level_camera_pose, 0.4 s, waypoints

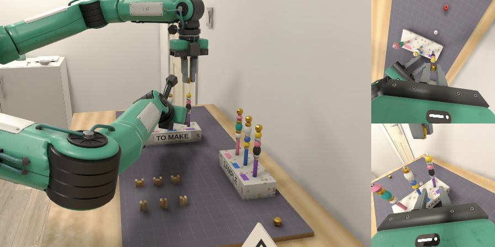R -15 349 981, 35 42 83, 92 0 -39, 32. L 11 235 1035, 0 100 0, 91 0 42, 15. Base. Camera 450, 0 35 94, 100 0 0
R496587495535542583592500461032 L503559509500600500591500542015 B500500500

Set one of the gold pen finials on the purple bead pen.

R503592508535540584592501461032 L503559509500600500591500542000
